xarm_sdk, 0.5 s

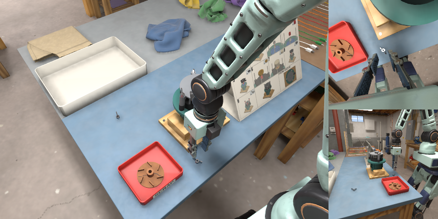R 341 26 89, 1 0 -100, 1 -100 0, 34. Base. Camera 65 292 724, 57 -30 -76, -50 -87 -3
arm.set_servo_cartesian([341.4, 26.1, 89.4, 179.7, -0.4, 0.7])
arm.set_gripper_position(209)
base.move(0.0, 0.0, 0.0)

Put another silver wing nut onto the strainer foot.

arm.set_servo_cartesian([338.3, 26.9, 52.6, 179.9, -0.4, 8.0])
